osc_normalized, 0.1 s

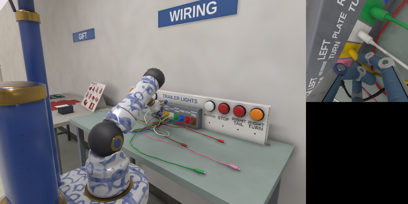R 726 247 60, 74 -11 -66, -65 11 -75, 15, tips 0 26 111, 9 5 145, -9 5 145. Base. Camera -279 -465 426, 76 61 -22, 62 -78 -1

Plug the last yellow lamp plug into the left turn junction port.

[0.000, 0.001, -0.002, 0.000, 0.000, 0.000, 0.99, 0.000, 0.000, 0.000, 0.000, 0.000, 0.000, 0.000, 0.000, 0.000, 0.000, 0.000, 0.000]
